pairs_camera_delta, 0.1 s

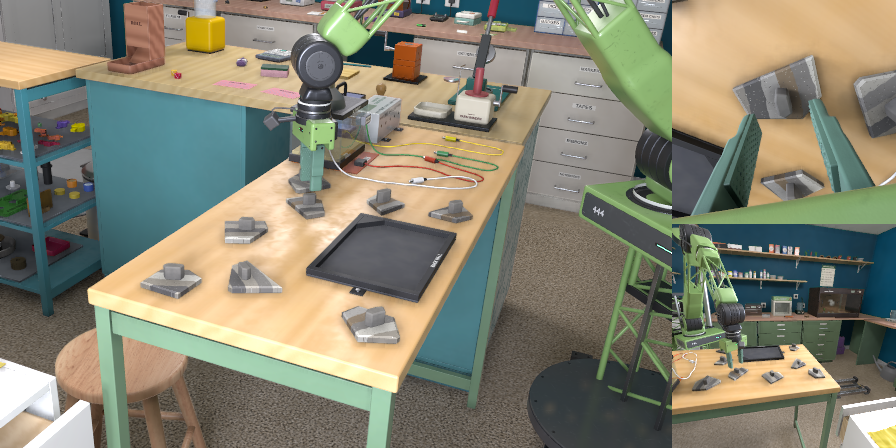R -50 -78 1395, -6 91 41, -37 -40 84, 46. Base. Camera 554, 6 -91 -41

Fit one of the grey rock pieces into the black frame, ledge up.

position x=-1 y=+7 z=+2 | base forward=+0 left=+0 turn_left=+0.0
